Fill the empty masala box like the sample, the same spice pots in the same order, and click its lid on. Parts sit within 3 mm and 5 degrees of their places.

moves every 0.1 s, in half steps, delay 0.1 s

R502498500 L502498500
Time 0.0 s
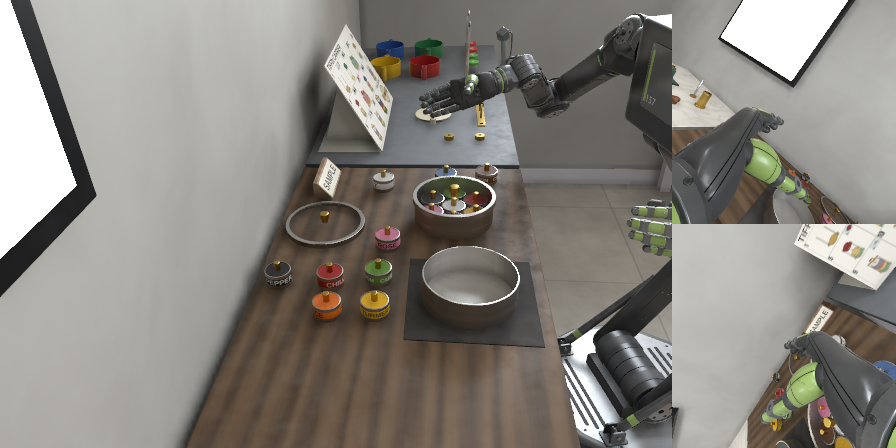C533 R552627574438495422425534557096t515488623i521606624m504606625r487607622l472604602e638664646 L604622433420508559558533574096t515512623i521394624m504394625r487393622l472396602e696681457

Rm500498500
Ri498500500m500481499r500489501l500498501
Ri496500500m500456485r500458494l502476507
Ri495500500m502444462r502436467l506446496
Rm502457456r503448447l507438468
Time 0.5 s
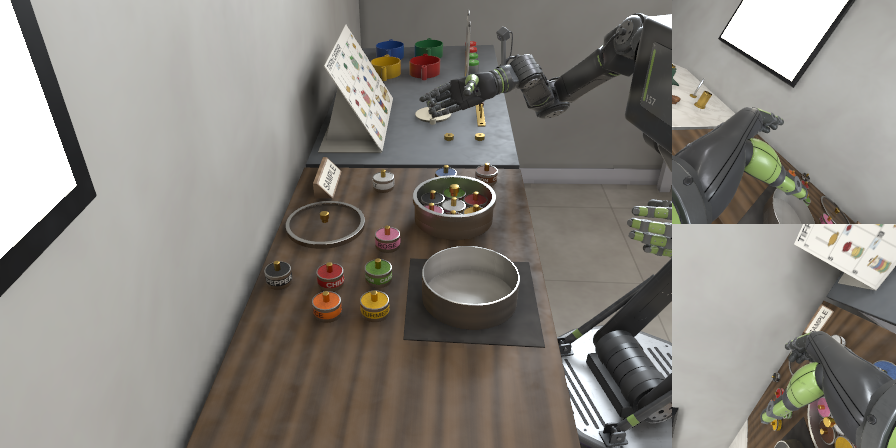C533 R552627574438495422425534557087t515488623i518605624m504574618r487579621l473591608e638664646 L604622433420508559558533574096t515512623i521394624m504394625r487393622l472396602e696681457

Ri498500500m502481468r502476454l504461454
Rm501495486r501496475l502487462
Rm500499493r500500493l500501483
Rm500500495
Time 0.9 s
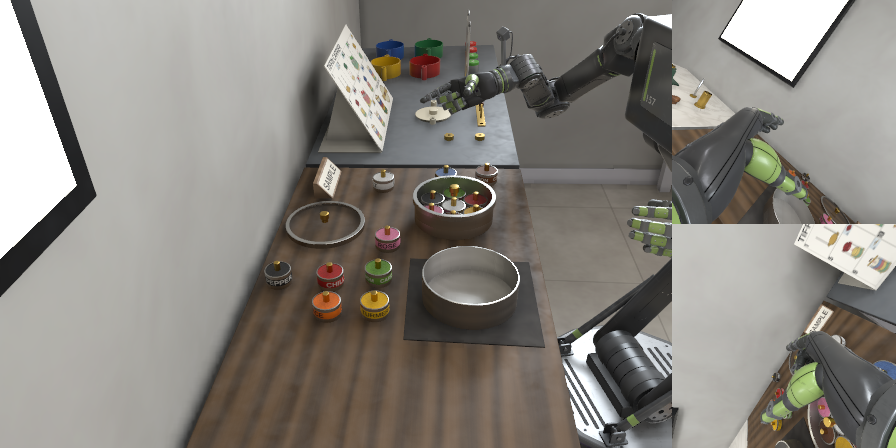C533 R552627574438495422425534557072t515488623i516605624m506544579r490540569l478539563e638664646 L604622433420508559558533574096t515512623i521394624m504394625r487393622l472396602e696681457

Rr500500498 Lm500502500
Rl501500499 Li498500500m500519499r500511501l500502501
Li496500500m500544485r500542494l502524507
Li495500500m502556462r502564467l506554496
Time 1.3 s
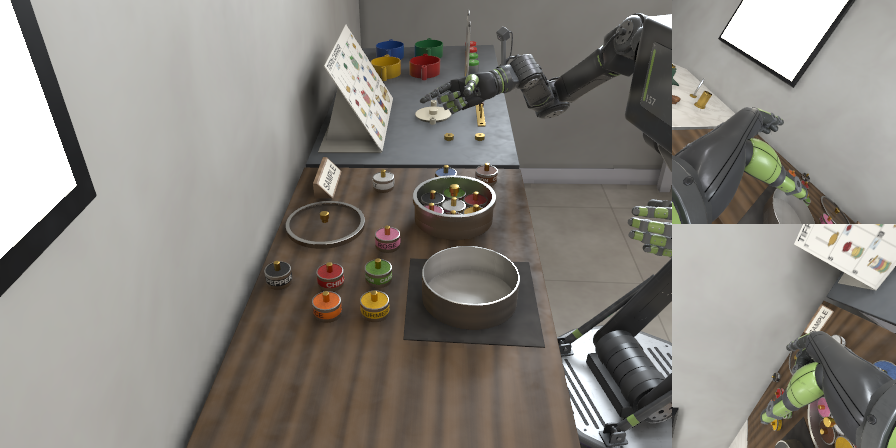C533 R552627574438495422425534557072t515488623i516605624m506544574r490540566l479539560e638664646 L604622433420508559558533574096t515512623i520394624m504405625r487399622l472397603e696681457

Lm502543456r503553448l507562468
Li498500500m502519468r502525453l504539454
Lm501505486r501504475l502513462
Lm500501494l500499483
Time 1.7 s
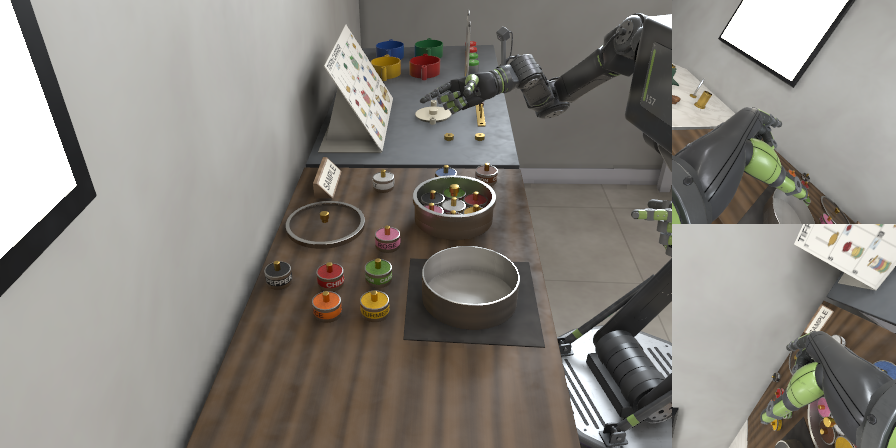C533 R552627574438495422425534557072t515488623i516605624m506544574r490540566l479539560e638664646 L604622433420508559558533574071t515512623i516396624m506456580r490460571l478462570e696681457

Lm500500495r500499497
R500494502 L500492502r500500498
R500480502e500482500 L500480502r500500499l501500499e500482500
R500468502e502468500 L502468502e501468504
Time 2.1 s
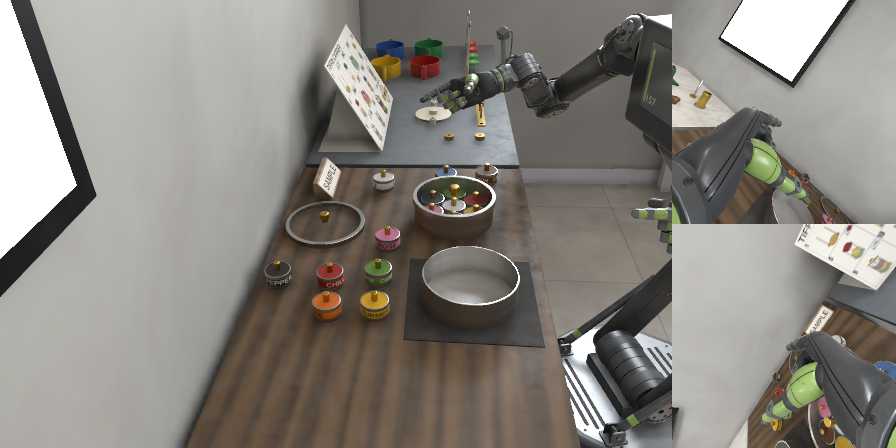C533 R552626574438495422425534557072t515488623i516605624m506544574r490540566l479539560e637664646 L604621433420508559558533574072t515512623i516395624m506456575r490460566l478461561e696681456

R502468500e504466501 L502468500e501466504
R502482500e502480500 L500482500e502480502
hold
hold
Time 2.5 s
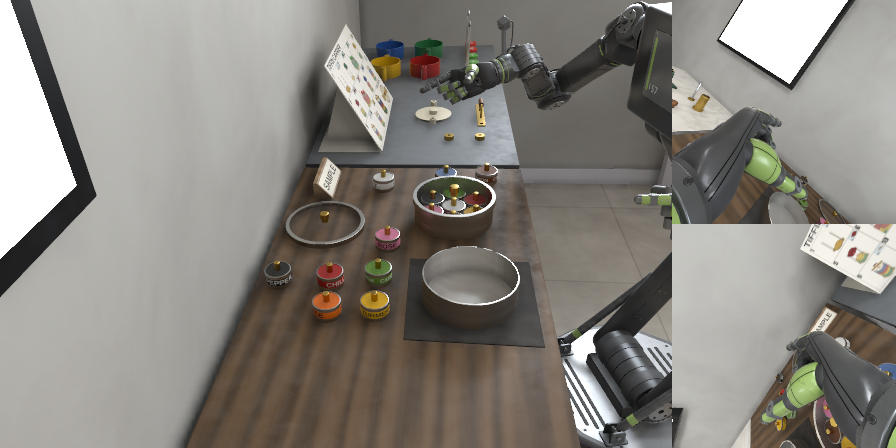C533 R552620574438495422425534557072t515488623i516605624m506544574r490540566l479539560e638658647 L604616433420509559559533574072t515512623i516395624m506456574r490460566l479461560e696675457

hold
hold
hold
B501502499
B503508497
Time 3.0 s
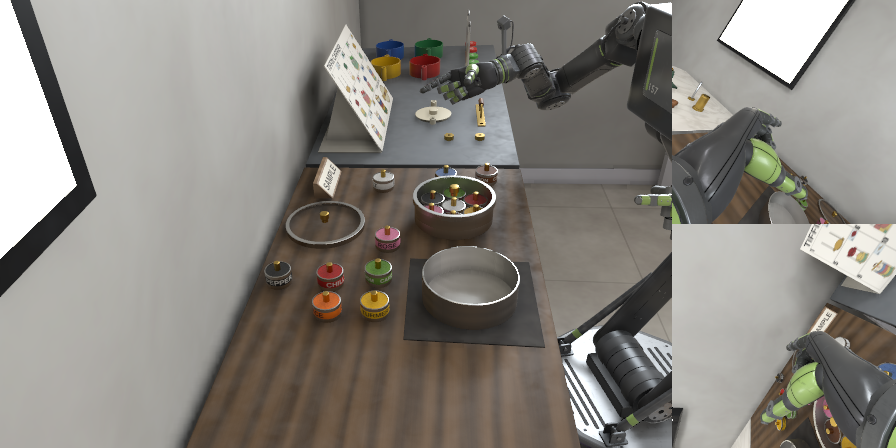C533 R552620574438495422425534557072t515488623i516605624m506544574r490540566l479539560e638658647 L604616433420508559558533574072t515512623i516395624m506456574r490460566l479461560e696675457

B507516494
B511525491
B515534489
R496500491 B518541486
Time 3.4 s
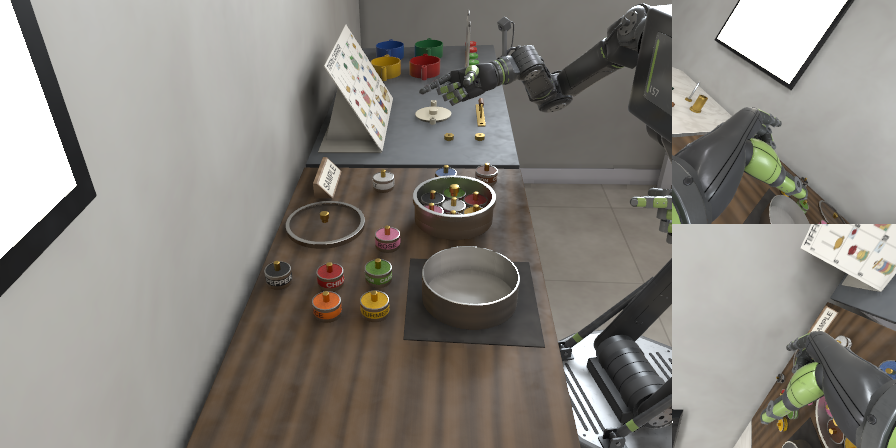C533 R551620570437495423426534558072t515488623i516605624m506544574r490540566l479539560e637658640 L601615429421508561560534573072t515512623i516395624m506456574r490460566l479461560e693675450

B521546484
B524551482
L500498502 B526556480
B527559479
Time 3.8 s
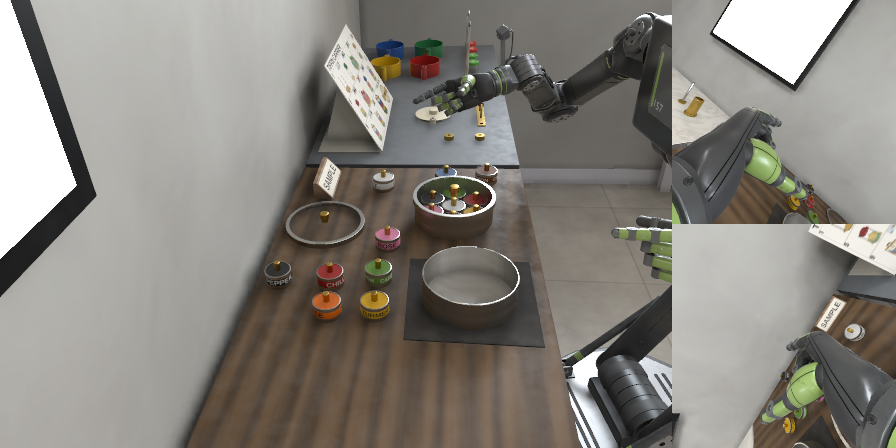C533 R545620555433495426429534562072t515488623i516605624m506544574r490540566l479539560e635658622 L588616411424508564563533570072t515512623i516395624m506456574r490460566l479461560e681675429

B527560479
B527561478
B527561478
B527559479
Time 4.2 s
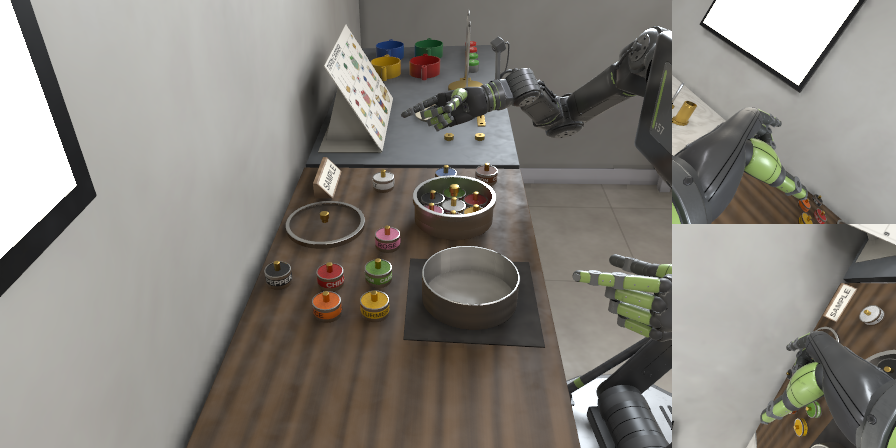C533 R536621536428495430433534567072t515488623i516605624m506544574r490540566l479539560e631658597 L569616390429508569568533566072t515512623i516395624m506456574r490460566l479461560e664675402

B526555481
B523551482
B521546483
B518540485
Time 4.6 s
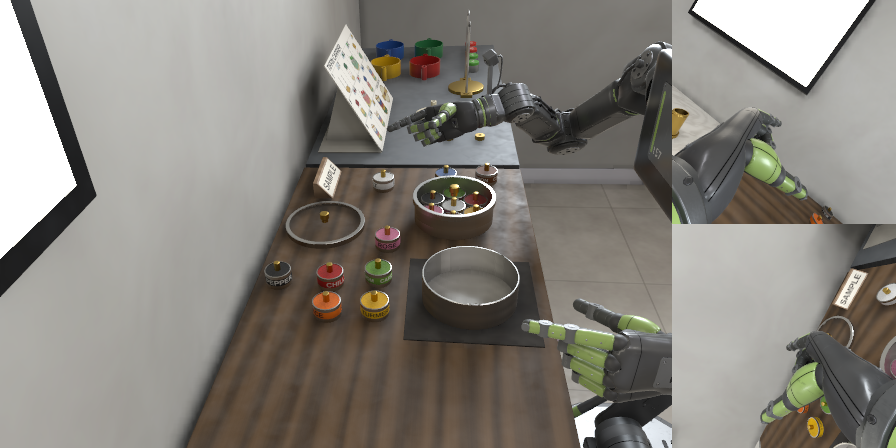C533 R526621519424495435438534570072t515488623i516605624m506544574r490540566l479539560e625658575 L550616371433508574572533562072t515512623i516395624m506456574r490460566l479461560e646675377

B515533489
B511526492
B507517494
B504508496
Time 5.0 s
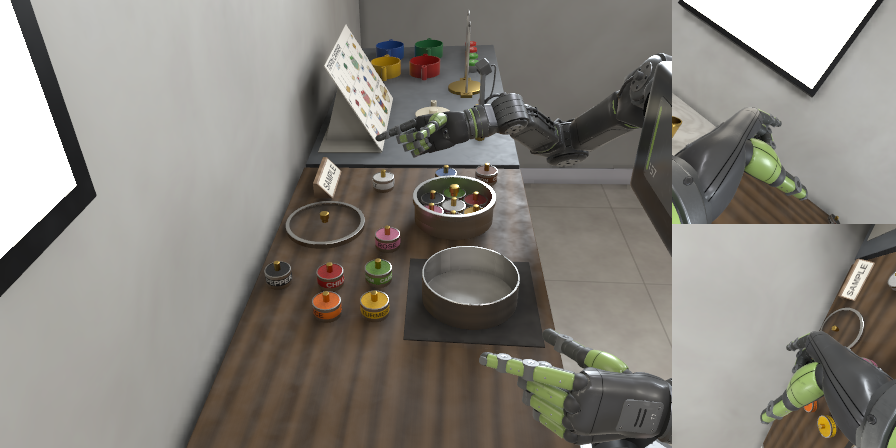C533 R520621509422495438440534573072t515488623i516605624m506544574r490540566l479539560e621658561 L539616360436508576574533559072t515512623i516395624m506456574r490460566l479461560e634675363

hold
hold
hold
hold
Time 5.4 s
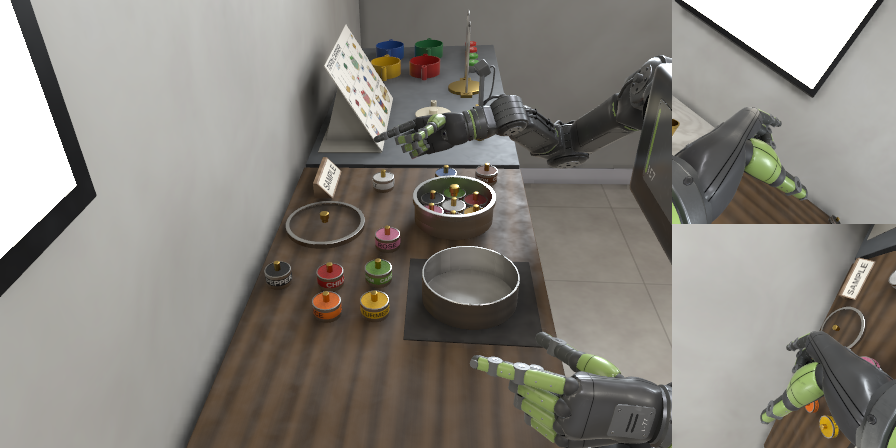C533 R520621509421495438441534573072t515488623i516605624m506544574r490540566l479539560e621658560 L537616360436509577574533558072t515512623i516395624m506456574r490460566l479461560e632675361

hold
hold
hold
hold
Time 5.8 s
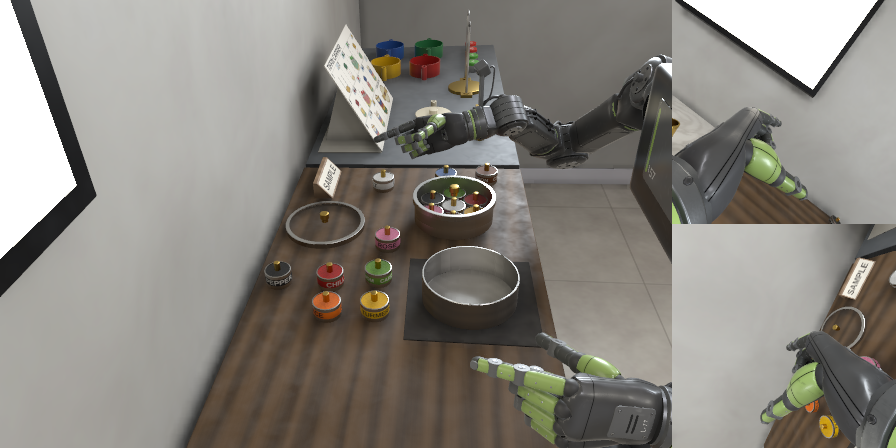C533 R519621509421495438441534573072t515488623i516605624m506544574r490540566l479539560e620658560 L537616360436508577574533558072t515512623i516395624m506456574r490460566l479461560e632675361

Rt500501500i500499500 L501498504t500499500i500501500
R505502507503502497500t500512501i499489501 L497500512498502500500t500488501i499511501
R509508514508504493500 L493504523497506497500
R516514528515506489500t500515501i500485501 L486510546493510494500t500485501i500515501
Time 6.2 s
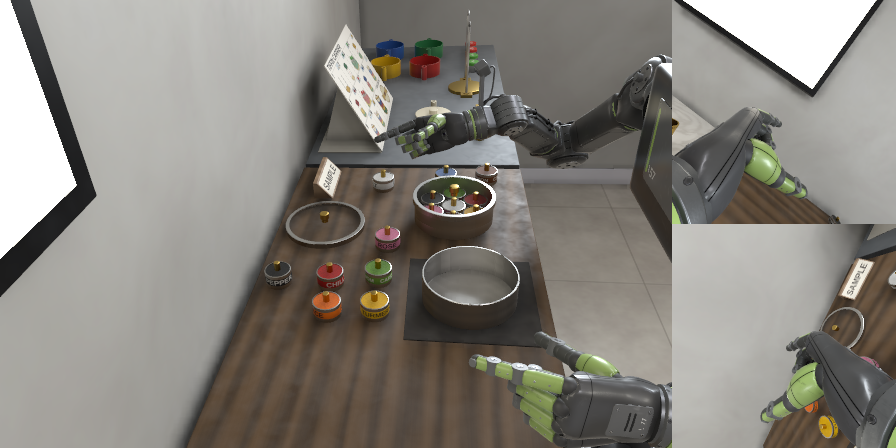C533 R520621509421497439441534574067t515491624i515602625m506544574r490540566l479539560e620658560 L537616361437509577575533558067t515509624i515398625m506456574r490460566l479461560e632675361

R522522540520508484500t500513500i500486500 L479516567491514494500t500487500i500514500
R527528547523510480500t500514500i500487500 L474520582489516494500t500486500i500513500
R528530549523512478500t500513500i500488500e527462537 L470522590488518491500t500487500i500512500
R528530549525512479500t500512500i500487500e523460534 L470522592488520491500t500488500i500513500
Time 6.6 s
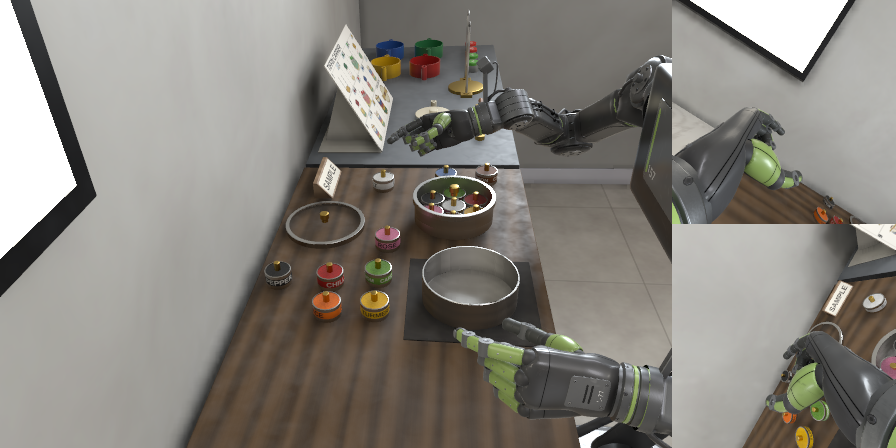C533 R524627517418514444450529581040t515509624i515584625m506544574r490540566l479539560e625652566 L532620374445516582581533548040t515491624i515416625m506456574r490460566l479461560e630675360

R529528547525512479500t500510500i500488500e520464529 L470522592488520491500t500490500i500512500
R529530547525512479500t500509500i500490500e519464525 L468522589488518491500t500491500i500510500
R528530549528512477500t500508500i500495500e520464523 L468522589488518491500t500492500i500504500
R530530552528512477500t500502500i500497500e520466521 L470522592488520491500t500498500i500503500e441494507
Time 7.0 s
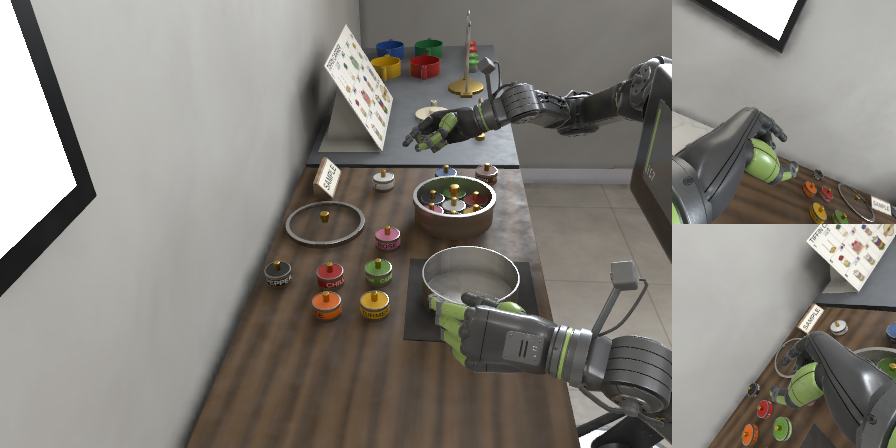C533 R530634529417537457462519590020t515522624i515570625m506544574r490540566l479539560e630644573 L526626395460528587590531532020t515478624i515430625m506457574r490460566l479461560e621674359

R528530551525512479500i500499500e518468518 L470524592488520491500i500501500e436494512
R527528547523512480500t500505499i500493499m500500499r500500499l500500499e513474513 L468524589488518489500t500495499i501508499m500500499r500500499l500500499e433494516
R524524540520512482500t500502500i500499500m501500500r500501500e510480510 L468522589488518491500t500498500i500501500m501500500e432490522
R518516529515508487500t501507499i501493499m500500499r500501499 L468522589488518491500t501492498i501507498m500500499e430490528
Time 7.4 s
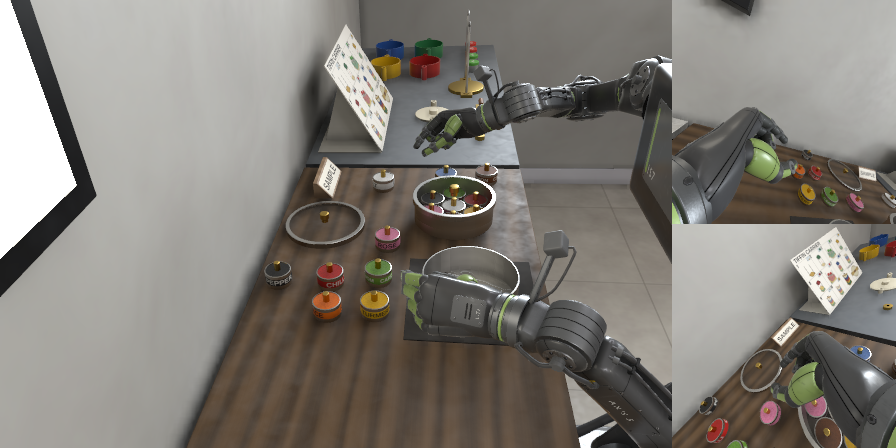C533 R536642541422557474473506596015t515525624i515567625m506544574r490540566l479539560e634637577 L519632416476538589595526515015t515475624i515433625m506457574r490460566l479461560e607673361

R511508517510504492500t500499500i500503500m500500501r500500501 L468522589488520491500t500501500i499497500m500500501e429488534
R507504508505502495500 L468524587486522491500r500500501
L469526585484522488500i499496501
L472530582484522488500
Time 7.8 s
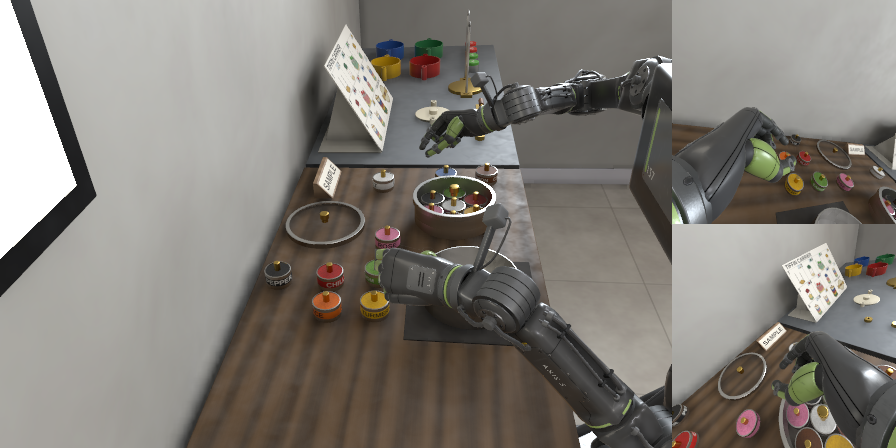C533 R538646546426564482477500597012t515528624i516565625m506544574r490540566l479539559e635635578 L512638437493549587598520496011t515472624i515435625m506457574r490460566l479461559e591670368

L473534578486522489500
L473542576490520492500
L475550576491516494500
L475556574491514494500
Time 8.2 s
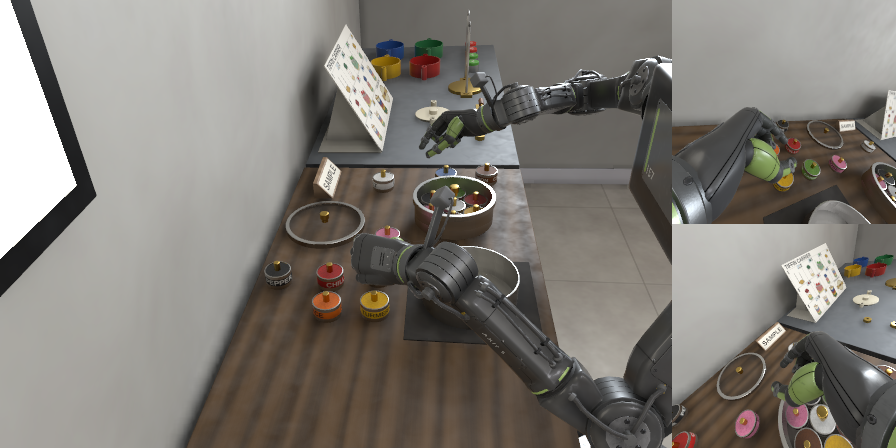C533 R538646546426564482477500597014t515527624i515567625m506544575r490540567l479539559e635634578 L506647455512558581597511478013t515473624i515434625m506457575r490460566l479461559e578665377

L474558570491514494500
L478558563491514494500
L482556553491514494500e469474530
L488540536493510494500e473474512
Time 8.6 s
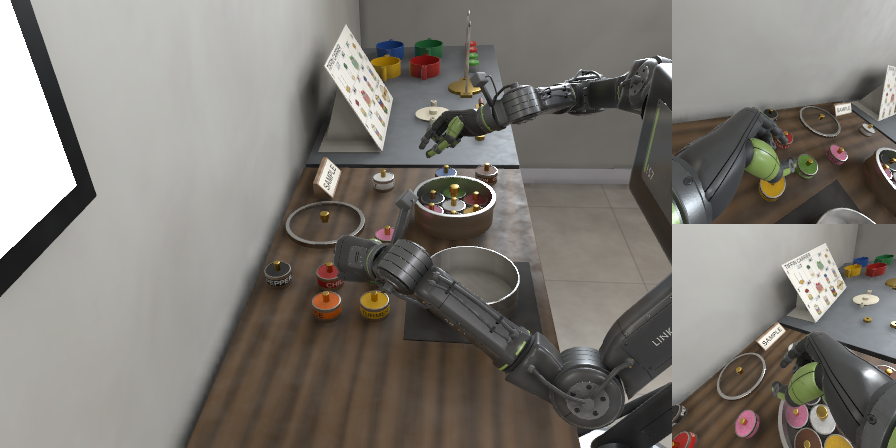C533 R538646546426564482477500597014t515527624i515567625m506544575r490540567l479539559e635634578 L501660471524562574594504466013t515473624i515434625m506457575r490460566l479461559e572661388

L492524517497504497500e482482506
L499510506
L500500498500500500500
hold
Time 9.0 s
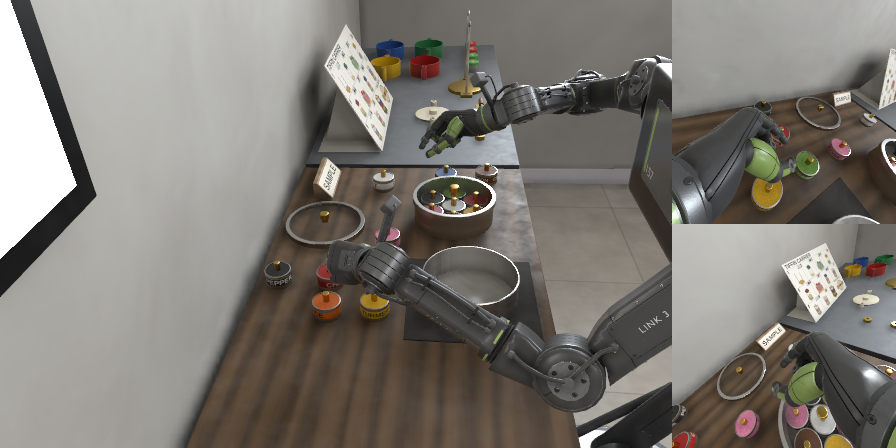C533 R538646546426564482477500597014t515527624i515567625m506544575r490540567l479539559e635634578 L499667477530564571592500461013t515473624i515434625m506457575r490460566l479461559e568658390

hold
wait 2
R503496497 L503496497
R503494495
hold
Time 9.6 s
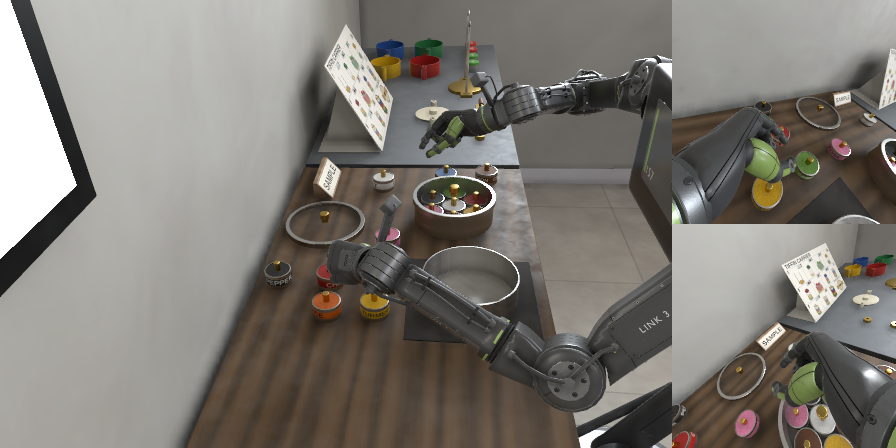C533 R538645546426564482477500597014t515527624i515567625m506544575r490540567l479539559e635634578 L500667476530564571592500461013t515473624i515434625m506457575r490460566l479461559e567657390

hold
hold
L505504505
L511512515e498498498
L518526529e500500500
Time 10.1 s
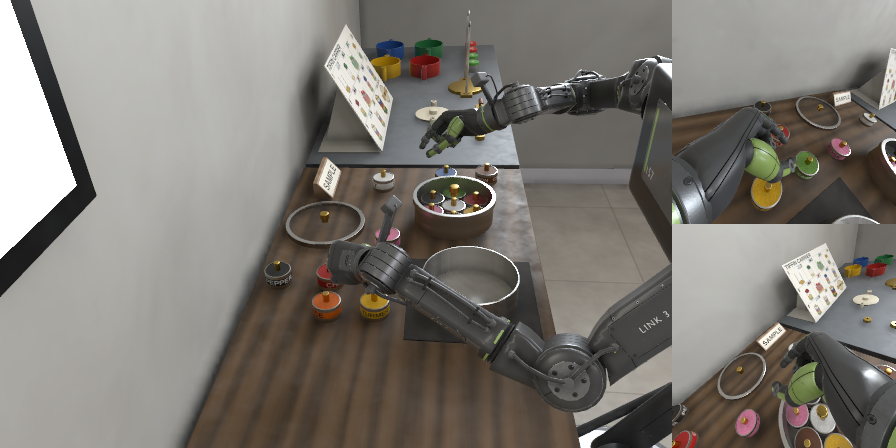C533 R538645545426564482477500597014t515527624i515567625m506544575r490540567l479539559e635635578 L500668478530564571592500461013t515473624i515434625m506457575r490460566l479461559e568658390

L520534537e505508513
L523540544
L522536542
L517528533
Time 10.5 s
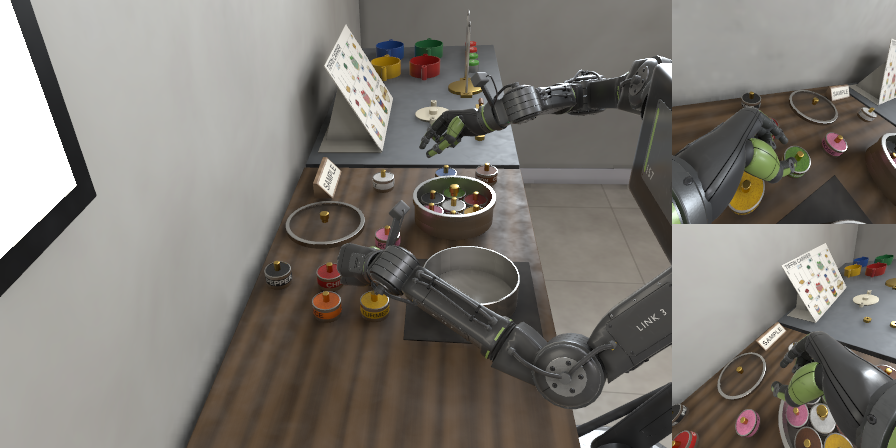C533 R538645545426564482477500597014t515527624i515567625m506544575r490540567l479539559e635635578 L504676486530564571592500461013t515473624i515434625m506457575r490460566l479461559e569659392

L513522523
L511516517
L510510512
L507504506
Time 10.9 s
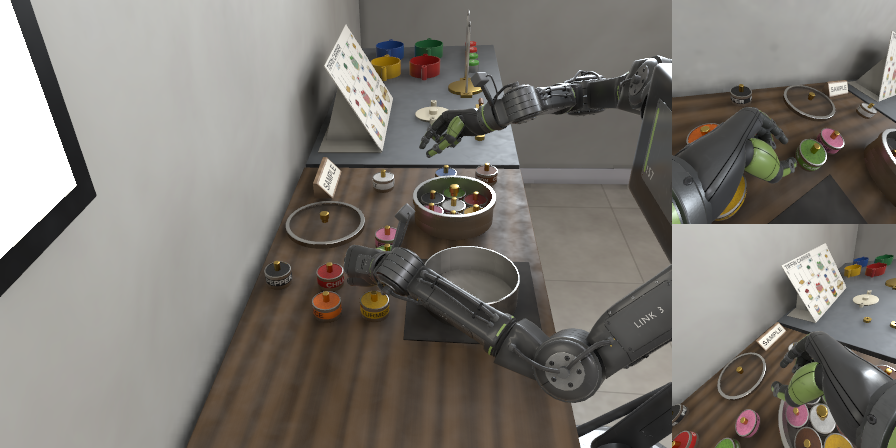C533 R538645545426564482477500597014t515527624i515567625m506544575r490540567l479539559e635635578 L507681492530564571592500461013t515473624i515434625m506457575r490460566l479461559e571661397

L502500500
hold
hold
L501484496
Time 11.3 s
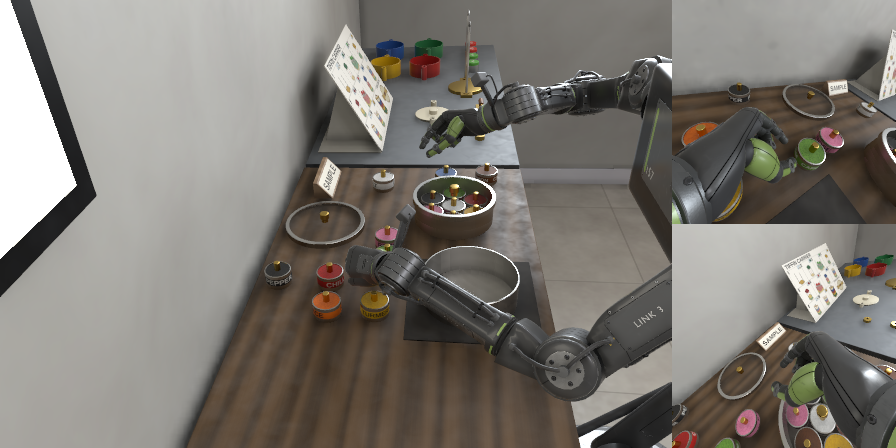C533 R538645545426564482477500597014t515527624i515567625m506544575r490540567l479539559e635635578 L507681493530564571592500461013t515473624i515434625m506457575r490460566l479461559e571662397

L501468496
L500446492
L496436481
L485460456
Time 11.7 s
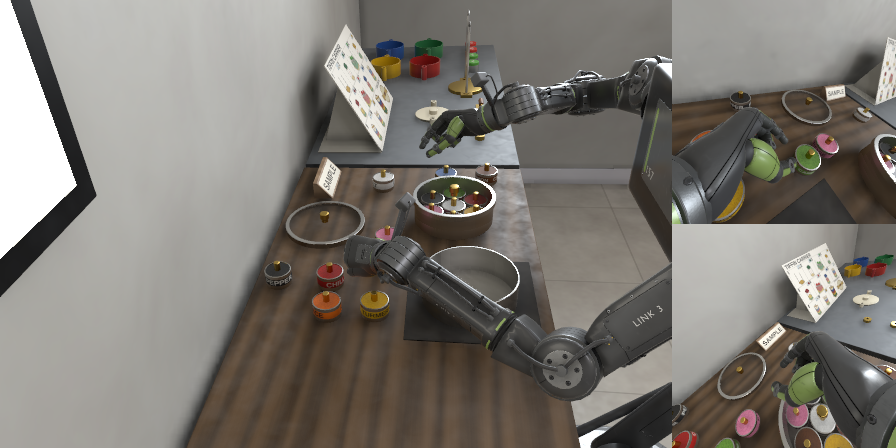C533 R538645545426564482477500597014t515527624i515567625m506544575r490540567l479539559e635635578 L507673491530564571592500461013t515473624i515434625m506457575r490460566l479461559e570660396

L475492435
L480510444
L489514467
L497508487
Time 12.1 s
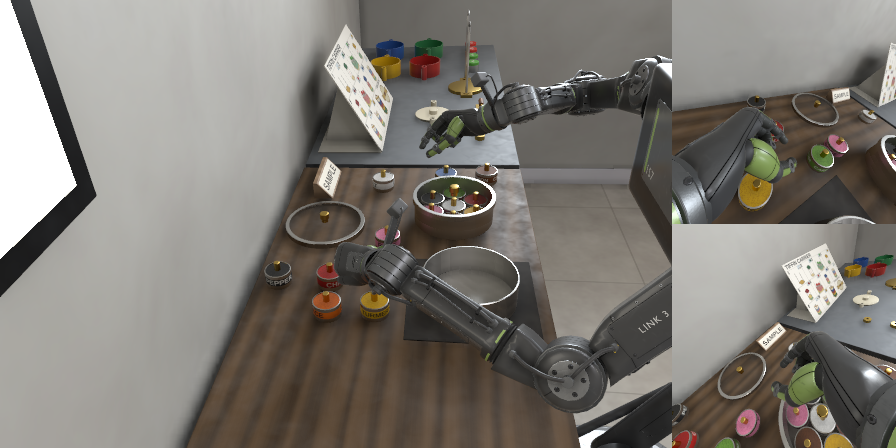C533 R538645545426564482477500597014t515527624i515567625m506544575r490540567l479539559e635635578 L502672481530564571592500461013t515473624i515434625m506457575r490460566l479461559e568658390

L501502496
hold
hold
L501488496
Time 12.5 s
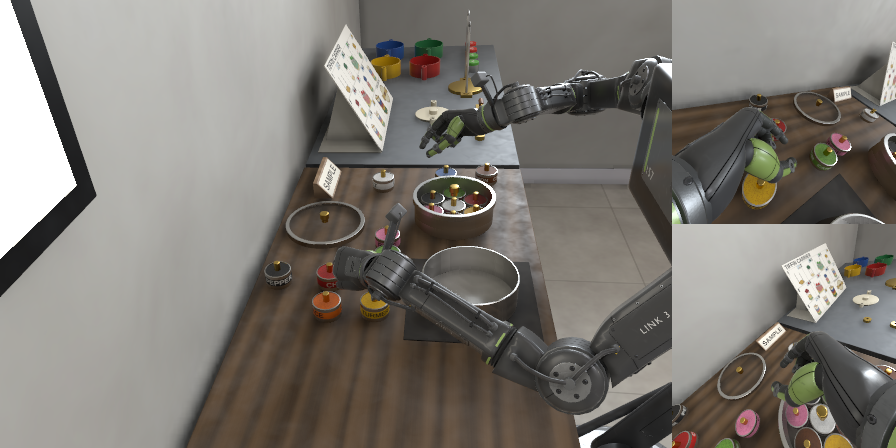C533 R539645546426564482477500597014t515527624i515567625m506544575r490540567l479539559e635635578 L502673480530564571592500461013t515473624i515434625m506457575r490460566l479461559e569659390

L502478498500498500500
L511478506500492500500
L521486515500484500500
L530494521500476500500
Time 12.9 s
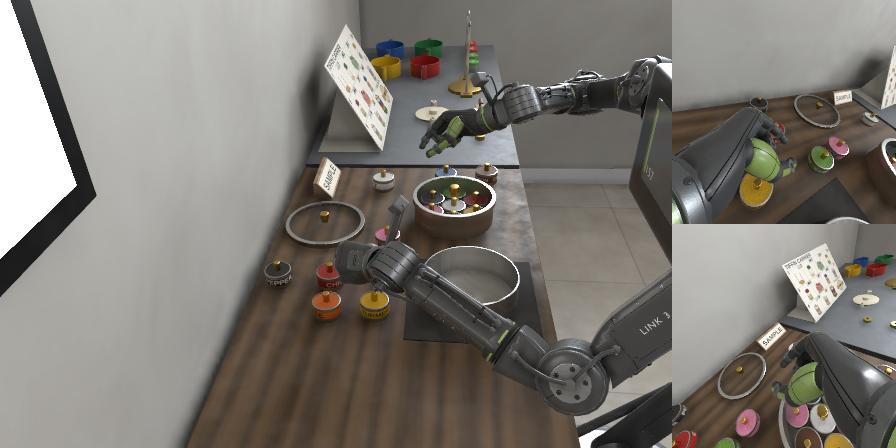C533 R538645545426564482477500597014t515527624i515567625m506544575r490540567l479539559e635635578 L503670481527564572594500465013t515473624i515434625m506457575r490460566l479461559e569659389

L536498524500470500500e526524502
L537504527500468500500e524522503
L533508526500470500500e523520509
L530512523500472500500e523520515
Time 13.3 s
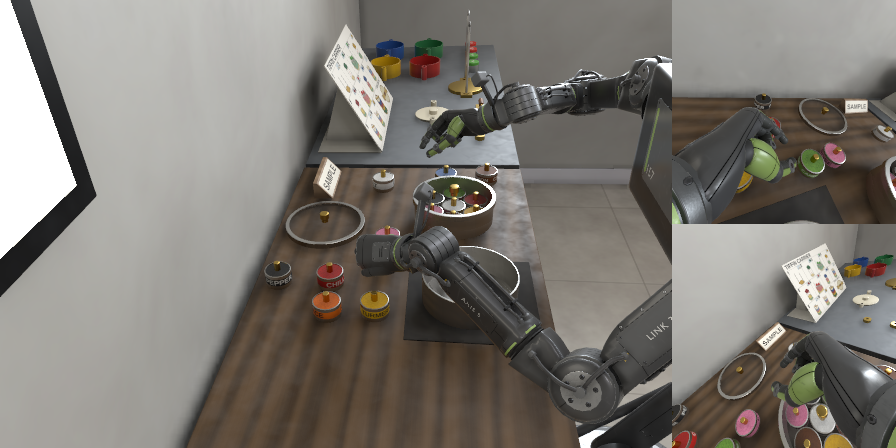C533 R539645545426564482477500597014t515527624i515567625m506544575r490540567l479539559e635635578 L510670487510564576599500487013t515473624i515434625m506457575r490460566l479461559e574664390

L527512518500476502500e528522523
L520510513502484502500e523520524
L511506506500490500500
L506502501500494500500
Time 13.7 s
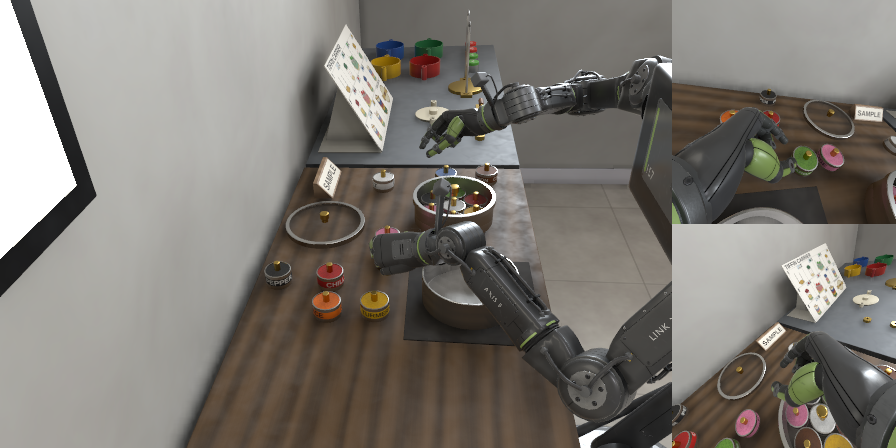C533 R539645546426564482477500597014t515527624i515567625m506544575r490540567l479539559e635635578 L514673491498564577600500502013t515473624i515434625m506457575r490460566l479461559e580669394

hold
hold
hold
L500502508
L500510520
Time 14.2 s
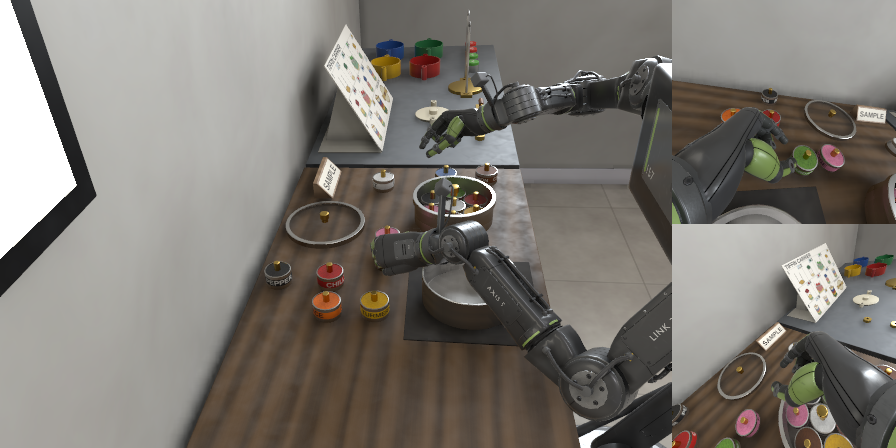C533 R538645545426564482477500597014t515527624i515567625m506544575r490540567l479539559e635635578 L514673491497564577600500504013t515473624i515434625m506457575r490460566l479461559e581670395

L500518537
L500522547
L499520541
L500516529
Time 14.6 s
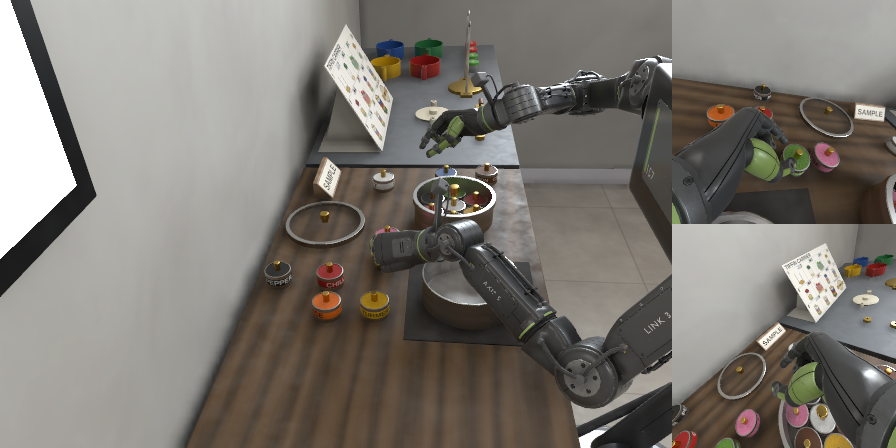C533 R538645545426564482477500597014t515527624i515567625m506544575r490540567l479539559e635635578 L514677499497564577600500504013t515473624i515434625m506457575r490460566l479461559e581670402

L500512518
L501510513
L503504507
hold
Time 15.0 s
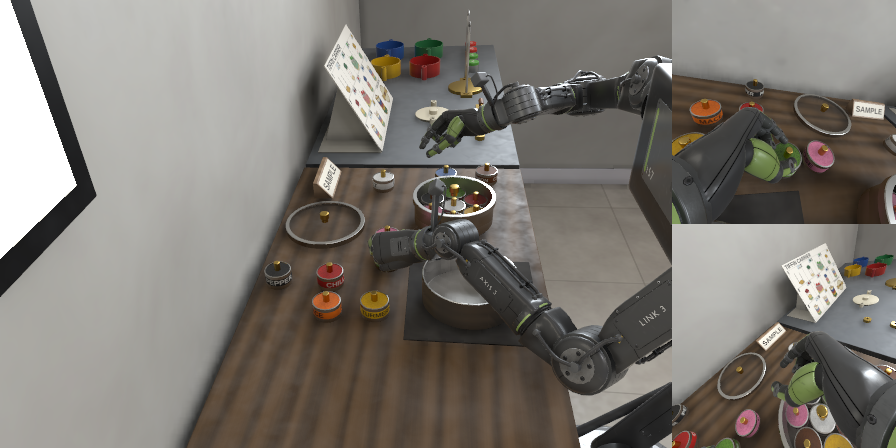C533 R538645545426564482477500597014t515527624i515567625m506544575r490540567l479539559e635635578 L513680504497564577600501504013t515473624i515434625m506457575r490460566l479461559e582669406

L500498498
hold
Lt500496500i500504500
L501500496
L501502496i500504500
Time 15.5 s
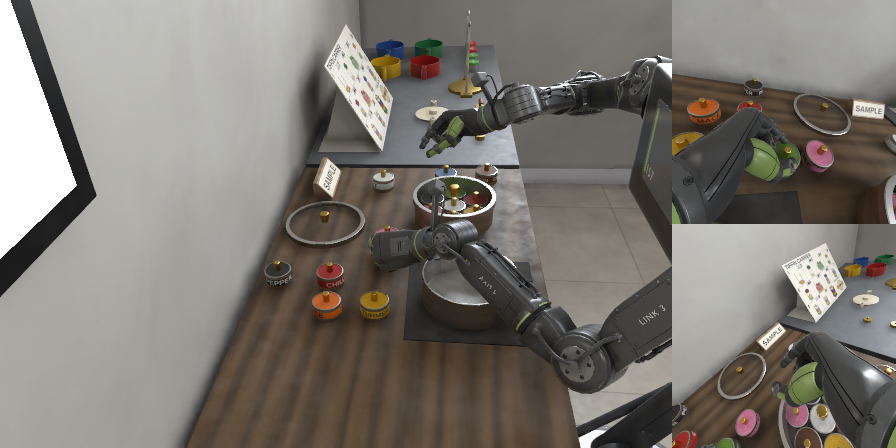C533 R538645545426564482477500597014t515527624i515567625m506544575r490540567l479539559e635635578 L513681505497564577600501504013t515473624i515434625m506457575r490460566l479461559e582669407

L501502496t500497500i501504500
Lt500497500i501504500
Li501504500
Lt500497500i500504500
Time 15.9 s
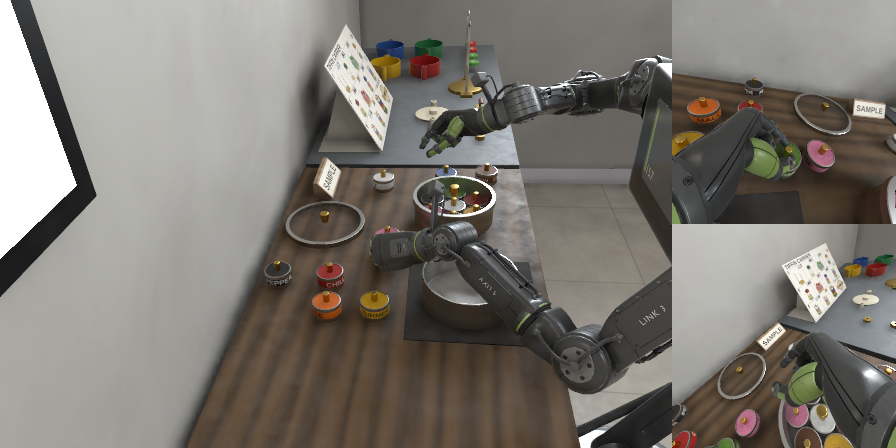C533 R538645545426564482477500597014t515527624i515567625m506544575r490540567l479539559e635635578 L513681505497564577600501504005t515468624i516439625m506457575r490460566l479461559e582670407

Lt500497500i500504500
Lt499497500i499500500
Lt500497499i500504498m500500499r500499499
L502496498t500493498i501509497m500500497r500500497l500500498
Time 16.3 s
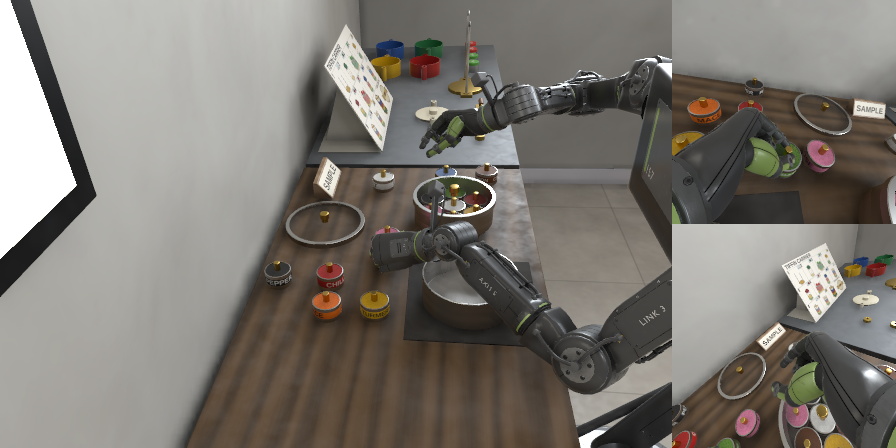C533 R538645545426564482477500597014t515527624i515567625m506544575r490540567l479539559e635635578 L513681505497564577600501504003t515467624i516441626m506457575r490460566l479461559e582670407

L502484498t501489496i502513495
L502468498m500500497r500500497l501500497
L502442498t502488496i502512496m500500497r500500497e479484502
L507422495m500500497r500500497l501499498
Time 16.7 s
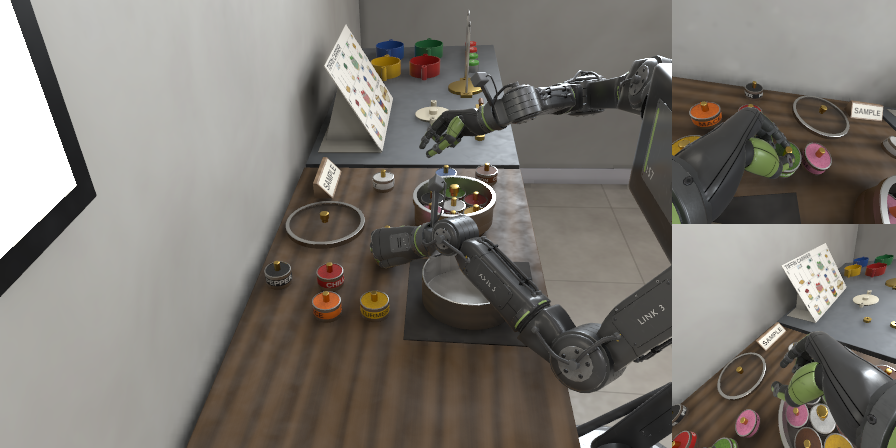C533 R538645545426564482477500597014t515527624i515567625m506544575r490540567l479539559e635635578 L513677505497564577600500504001t515466624i516443625m506456571r490460563l479461557e581669407

L523416487m500500497r500500497l500500498e472480490
L543426481m500500497r500500497l500500498e475484476
L568448470500502500500e485494458
L589470460500504498500m500500497r500499497l500499498e499504447
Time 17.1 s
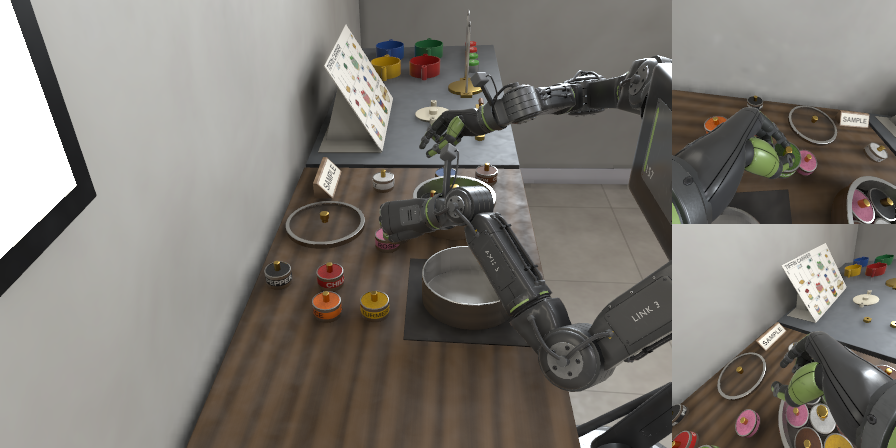C533 R538645545426564482477500597014t515527624i515567625m506544575r490540567l479539559e635635578 L520661502496564577600501504001t515466624i516443625m506456568r490460560l479460554e576665404

L598488456500504498500e521518449
L600498456500504500500m500500497l500499498e536526457
L595508458500504500500e544528460
L586514464m500499498r499499499l500499499e545526463
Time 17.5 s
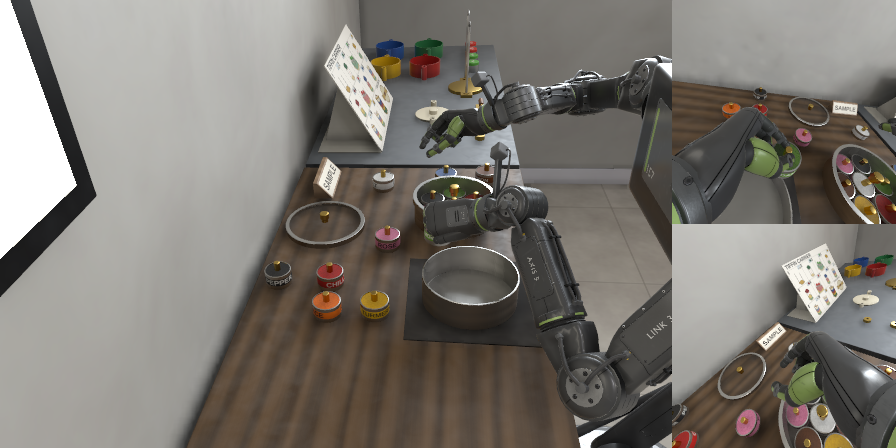C533 R539645545426564482477500597014t515527624i515567625m506544575r490540567l479539559e635635578 L541658492498564577600500502001t515466624i516443625m507456565r490459557l478459552e580669393

L561514473500502500500e537520473
L537510481e533518489
R500498498 L518506492m500500499r500498499e523512499
Le508504502
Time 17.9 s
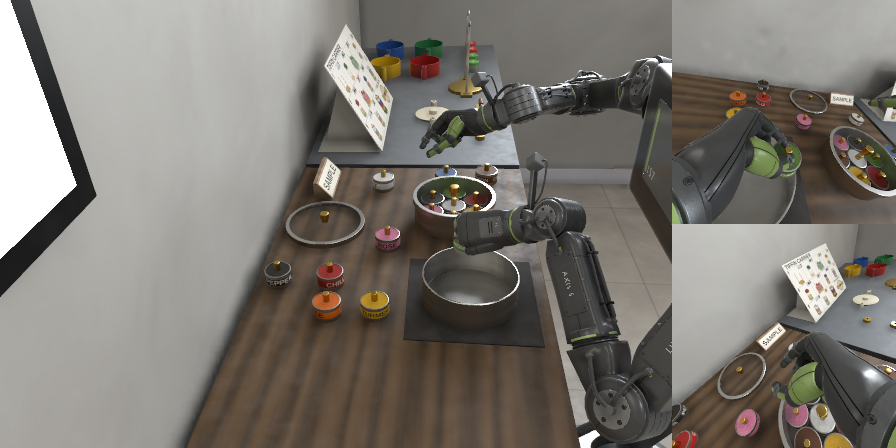C533 R539645545426564482477500597014t515527624i515567625m506544575r490540567l479539559e635635578 L552661487499564577600500501002t515466624i516443625m507455563r490459556l478458551e589674387

hold
hold
L503506495
L502518492
